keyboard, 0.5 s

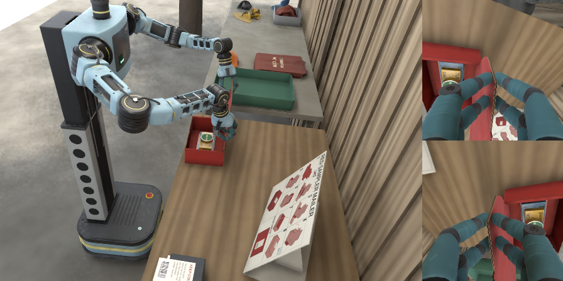R 107 779 1025, 24 94 25, -94 16 30, 0, tips 19 -8 131, 19 6 130, -19 10 131, -19 -5 130. L 133 779 1354, 20 94 -29, 97 -17 15, 0, tips 19 7 131, 19 -7 131, -19 -10 131, -19 5 130. Base. Camera 1770, 4 62 78, 100 -6 0

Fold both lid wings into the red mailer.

R> a13 w4 k1 e14 l1 thumb -1 6 -5 index 0 -9 -9 middle 0 -9 -9 ring 0 9 -9 L> a13 s3 i1 q14 l1 thumb 0 -10 -8 index 0 15 -14 middle 0 14 -13 ring 0 -14 -13
